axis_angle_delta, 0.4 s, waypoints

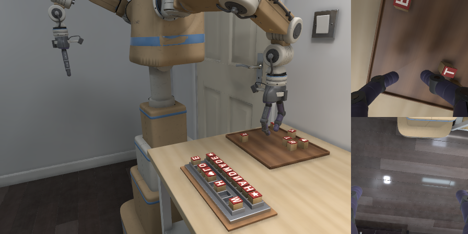R 388 -129 251, 0 0 -100, 0 100 0, 126, tips 0 -74 146, 0 74 147. L -172 531 80, 0 0 -100, -97 -23 0, 29, tips 0 23 146, 0 -23 146. Base. Camera 411 1083 395, -38 -86 -33, -91 42 -5

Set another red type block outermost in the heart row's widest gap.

right position: 0.0 0.0 0.0; rotation: 0.49 -0.87 0.01 0.1
left position: -8.4 -7.2 -0.4; rotation: 0.00 0.00 1.00 34.4; gripper: 3.0; thumb: 0.0 0.1 0.0
base: 0.0 0.0 0.0
